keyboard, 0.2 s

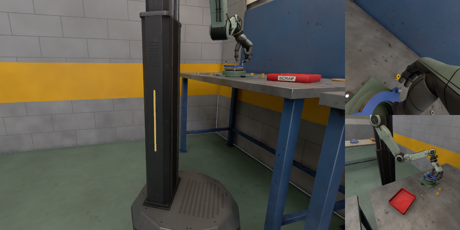R 491 -36 1421, -6 100 -3, 95 6 30, 52, tips 20 21 149, 31 92 150, 8 91 149, -13 49 79. Base. Camera 942, 0 26 97, 100 -1 0

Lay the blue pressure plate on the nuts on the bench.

> f19 e1 z2
